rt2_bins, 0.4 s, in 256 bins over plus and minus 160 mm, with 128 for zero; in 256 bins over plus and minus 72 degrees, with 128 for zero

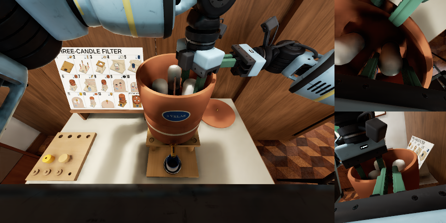R 511 -135 387, -2 100 -5, 100 2 0, 12. L 450 -70 336, 0 1 -100, -85 -52 -1, 47. Base. Head 0 51. Camera 176 0 556, 63 0 -78, 0 -100 0

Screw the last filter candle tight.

0 128 128 128 128 128 128 228 129 128 128 128 128 47 159 128 128 128 128 128
